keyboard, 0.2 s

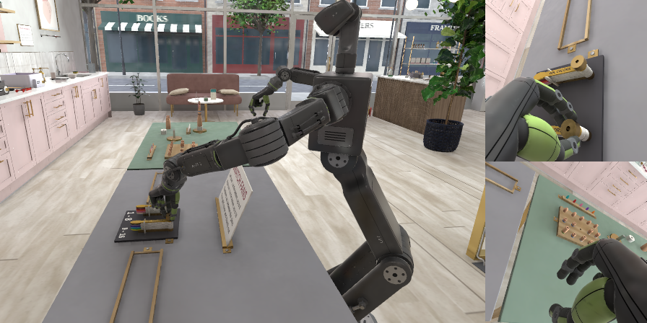R 90 294 1625, 0 100 1, -98 -1 17, 33, tips 15 23 124, 24 70 126, 6 71 125, -10 40 66, -22 39 60. L -221 499 932, 0 100 -1, 62 -1 -78, 17, tips 15 -32 124, 24 -63 125, 6 -64 124, -10 -43 56, -22 -42 51. Base. Camera 561, 1 32 95, 100 -2 0

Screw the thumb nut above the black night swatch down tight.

L> e14 x15 index 0 1 -1
